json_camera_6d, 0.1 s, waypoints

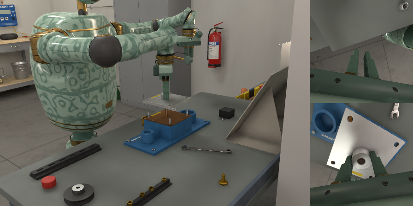R 42 -31 1158, 3 95 32, -1 32 -95, 39. L 169 -214 1537, 4 95 31, -96 12 -25, 13. Base. Camera 491, -4 -95 -31
{"right": {"position": [0.042, -0.031, 1.158], "rotation": [0.999, -0.027, -0.023, -0.013, 0.317, -0.948], "gripper": 0.039}, "left": {"position": [0.169, -0.214, 1.537], "rotation": [0.279, 0.285, -0.917, -0.960, 0.121, -0.254], "gripper": 0.013}, "base": [0.000, 0.000, 0.000]}

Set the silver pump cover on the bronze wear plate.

{"right": {"position": [0.042, -0.006, 1.166], "rotation": [0.999, -0.024, -0.035, -0.026, 0.318, -0.948], "gripper": 0.028}, "left": {"position": [0.169, -0.214, 1.537], "rotation": [0.277, 0.286, -0.917, -0.960, 0.125, -0.251], "gripper": 0.013}, "base": [-0.001, 0.000, 0.000]}
